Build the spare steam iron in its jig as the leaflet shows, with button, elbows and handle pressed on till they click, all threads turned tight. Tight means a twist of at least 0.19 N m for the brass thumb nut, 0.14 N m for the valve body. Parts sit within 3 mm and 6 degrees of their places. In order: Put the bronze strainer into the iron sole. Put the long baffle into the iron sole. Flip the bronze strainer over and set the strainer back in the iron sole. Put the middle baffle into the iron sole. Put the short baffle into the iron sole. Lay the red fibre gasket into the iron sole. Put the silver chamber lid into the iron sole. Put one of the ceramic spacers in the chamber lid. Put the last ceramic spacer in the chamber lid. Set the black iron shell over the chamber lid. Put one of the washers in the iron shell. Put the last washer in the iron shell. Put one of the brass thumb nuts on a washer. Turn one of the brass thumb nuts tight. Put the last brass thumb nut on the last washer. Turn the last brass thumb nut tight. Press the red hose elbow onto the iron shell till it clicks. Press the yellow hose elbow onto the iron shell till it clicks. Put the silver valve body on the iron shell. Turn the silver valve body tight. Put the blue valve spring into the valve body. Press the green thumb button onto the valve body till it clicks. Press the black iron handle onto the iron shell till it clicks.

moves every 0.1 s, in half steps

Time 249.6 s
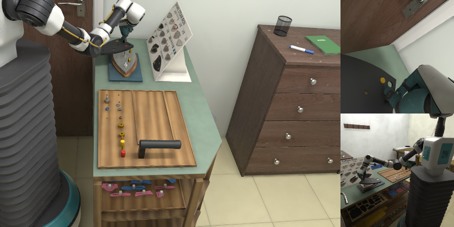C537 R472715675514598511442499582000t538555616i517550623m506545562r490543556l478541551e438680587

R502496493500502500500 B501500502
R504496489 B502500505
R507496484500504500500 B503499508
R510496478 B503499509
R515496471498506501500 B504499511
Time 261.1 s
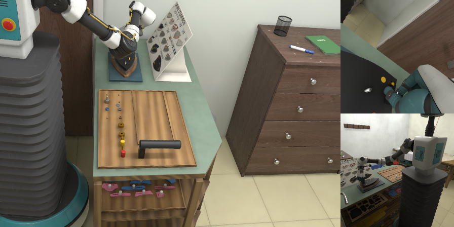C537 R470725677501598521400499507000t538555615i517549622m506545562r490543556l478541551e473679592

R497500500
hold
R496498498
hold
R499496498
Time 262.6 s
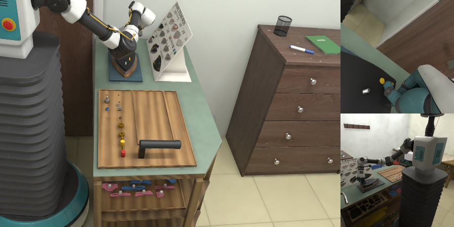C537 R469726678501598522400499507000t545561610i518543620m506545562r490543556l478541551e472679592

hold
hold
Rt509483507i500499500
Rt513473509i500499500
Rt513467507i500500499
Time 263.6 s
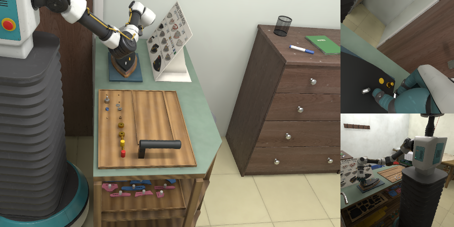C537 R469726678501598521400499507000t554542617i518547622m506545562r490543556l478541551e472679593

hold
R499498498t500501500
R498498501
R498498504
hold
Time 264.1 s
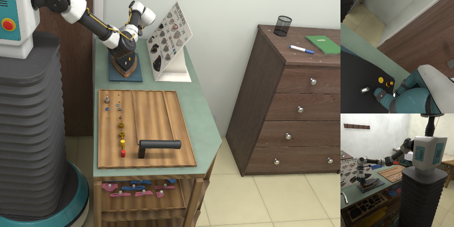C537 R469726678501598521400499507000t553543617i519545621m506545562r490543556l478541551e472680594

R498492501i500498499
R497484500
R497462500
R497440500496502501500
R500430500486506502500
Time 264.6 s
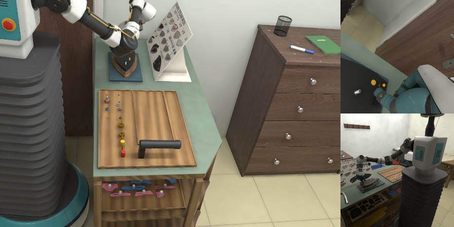C537 R470718679501598519400499508000t553543617i519543621m506545562r490543556l478541551e473677594

R498434501476510502500
R498444504471512503500
R497452505473510502500
R497470503483506501500
hold
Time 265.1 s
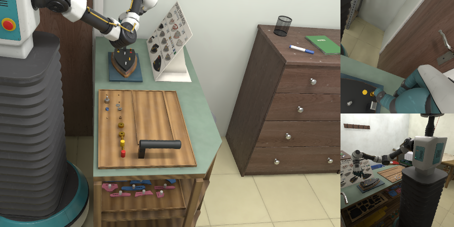C537 R469708679500600500401500516000t553543617i519543620m506545562r490543556l478541551e471674604

hold
R499496496
hold
Rt498498501i499503501
R496496498t497487505i498518506m500499502r500500501
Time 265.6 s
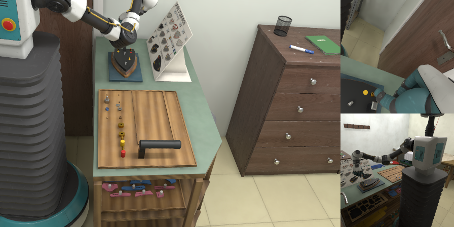C537 R470708679500600500401499516000t552542618i518546621m506545562r490543556l478541551e471674604

Rt484470509i497535508m500499505r500498502l500500501
Rt475461507i496549503m500499509r500498506l500500503
Rt470460501i499541498m500500506r500497506l501498506
Ri500526495m500500506r500499507l501499504
Rt488485497m500500504
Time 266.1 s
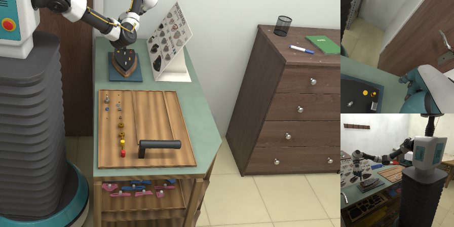C537 R469708679500600500401499516066t519492624i515602625m506544572r490539564l479540556e471674604

Rt495494498r500501503l500500502
hold
R499498498500506500500t499513501i500488501l500499503
R500498497500514500500t499511501
R503500495500528500500t500512499i500488498
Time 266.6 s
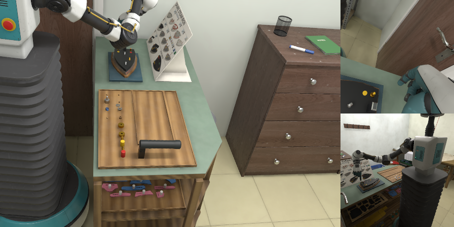C537 R470708679499600500402499522054t515499624i515592625m506544574r490540566l478539560e472674603

R508500494502544499500t500509494i500489488
R511502491502556499500t500512488i501487483
R511502491500560500500t501512484i501489486
R508502491500560500500t501511488i501490494
R508502494500560500500t501512494i501491499
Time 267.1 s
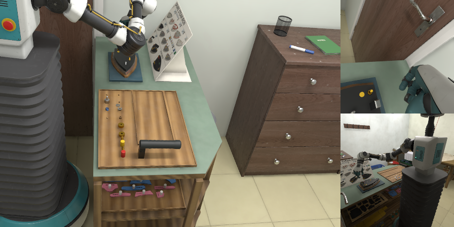C537 R472709677500600500420500561028t516516608i516575608m506544574r490540566l478539560e481671587

R508504494500562500500t499502500i500497499
R509504492500562500500t501508497i502490496m500500498r500500498l501500498
R509504492502560499500t500501499i500498500m499500500r500500501l501500500
R509502492503560500500t501501499i500500501m500500501r500500501
R509504495501562502500t500501500i500500501m500500501r500500501
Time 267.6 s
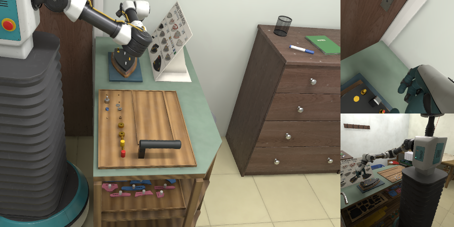C537 R475711675500600500461500592017t517524606i517567607m506543574r490540566l479539559e488663574

R509504495500562500500t501509498i502491497m500500498r500500497l500500498
R508504494500560500500t500502499i500498499m500500499r500500499l500500499
R508504494500560500500t500499501i499504501m500500501r500500501l500500501
R508504494500552500500
R506502498500540500500m500500501r500500501l500500501
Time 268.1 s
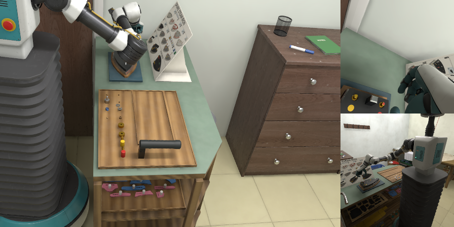C537 R478712674500600500514500599015t517526606i517568607m506543574r490540566l479539560e484670569

R504498499500524500500
R500498500
hold
hold
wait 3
R497498503
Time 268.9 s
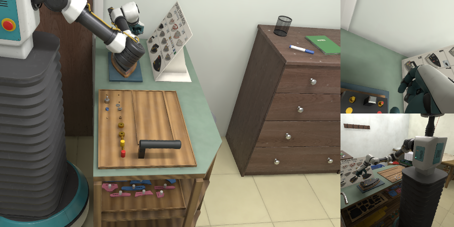C537 R478712674500600500522500598015t517526607i517568608m506543574r490540566l479539560e482673570

hold
hold
hold
B500501498
B499504490
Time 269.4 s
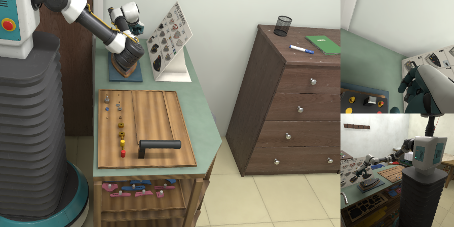C537 R479713674500600500522500598015t517526607i517568608m506543574r490540566l479539560e482674570

R497498500 B499508479
B498513468
B498518458
B497522448
B497525439
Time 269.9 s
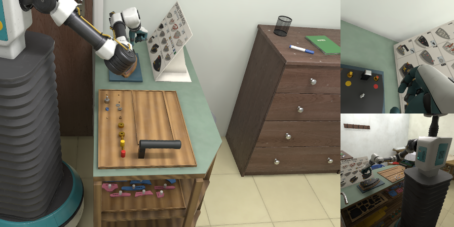C537 R484713656500600500536500593015t517526607i517568608m506543574r490540566l479539560e474674555

B497528432
B497530426
B497533421
B497533419
B497534418
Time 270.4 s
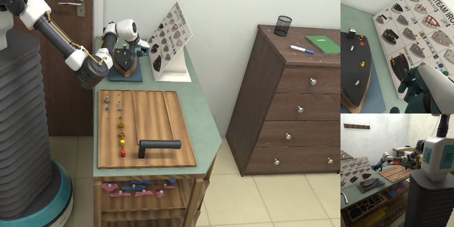C537 R488713620500600501560500580015t517526607i517568608m506543574r490540566l479539560e451674527

B497533419
B497533419
B497532422
B497529429
B497527435
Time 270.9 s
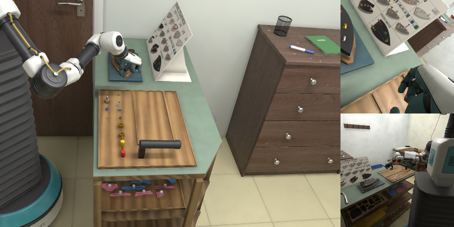C537 R483712585500600501580499560015t517526607i517568608m506543574r490540566l479539560e421674505

B497523442
B497520451
B498516462
B499512472
B499507483
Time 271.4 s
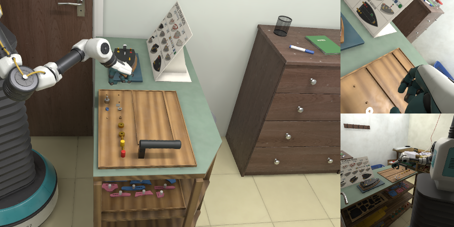C537 R475713567500600501588499548015t517526607i517568608m506543574r490540566l479539560e400674496

hold
hold
hold
hold
hold
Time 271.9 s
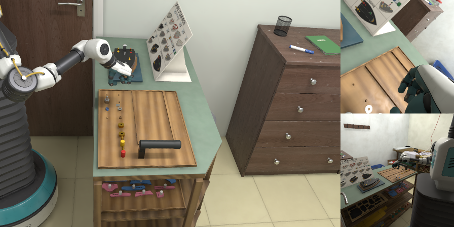C537 R476713566500600501588500548015t517526607i517568608m506543574r490540566l479539560e399674496

hold
hold
hold
R497514505
R495532510500498500500
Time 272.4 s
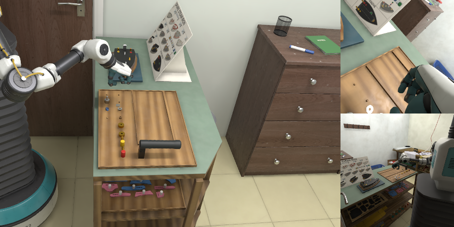C537 R475715567500600501588500548015t517526607i517568608m506543574r490540566l479539560e398675497

R495558512
R496576511500496500500
R497590508
R497588505
R497572503
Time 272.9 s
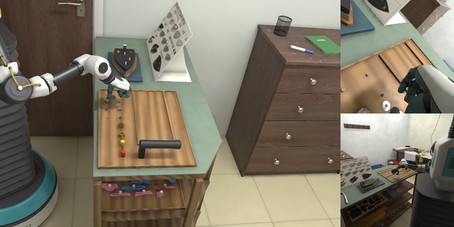C537 R474735569499600501587500549015t517526607i517568608m506543574r490540566l479539560e390689507

R498550501
R500530500
R498518501
R498510501
R498504501
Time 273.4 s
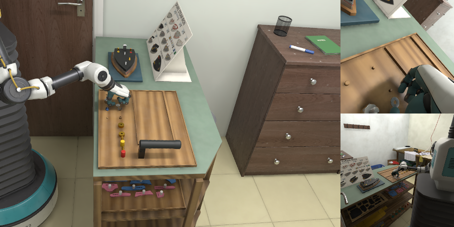C537 R475742569500600501587500549015t517526607i517568608m506543574r490540566l479539560e387693511

hold
hold
R498498501
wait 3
R498500501
R498502501497502500500
R498502501
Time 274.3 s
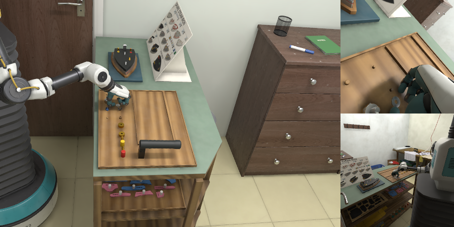C537 R475742568500600500587500549015t517526607i517568608m506543574r490540566l479539560e386693512

R498500501
R498502501
R498502501
R498502501
R498502501
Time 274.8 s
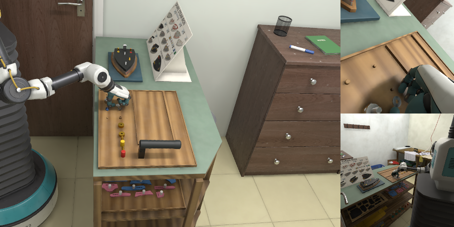C537 R475743568500600500587500549015t517526606i517568607m506543574r490540566l479539560e386694513

R498498501
Ri500501501
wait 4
R498498501t500505500i500496501
hold
Ri500495500
Ri501495500
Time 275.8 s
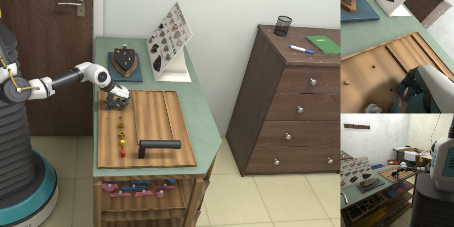C537 R475743569500600500587500549009t517530607i518564608m506543574r490540566l479539560e386694513

Rt501501500i501495500
Rt501502500i501495500
Rt500503500i500495500
Rt500501500i499500500
Rt500501499i500498499m500500499r500500499l500500499
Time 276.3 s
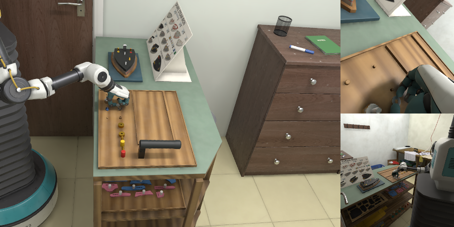C537 R475743569500600500587500549005t517531607i518560608m506543574r490540566l479539560e386694513

Rt500501498m500500497r500500497l500500497
Rt500502499i500497499
Rt500502499m500500497r500500497l501500497
hold
Rm500500497r500501498l500501498
